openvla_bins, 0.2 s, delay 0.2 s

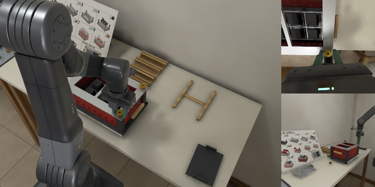R -77 70 1004, -2 63 78, 90 35 -27, 33. Base. Camera 984, 2 -63 -78

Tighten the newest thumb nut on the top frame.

128 128 127 127 163 172 0 128 128 128
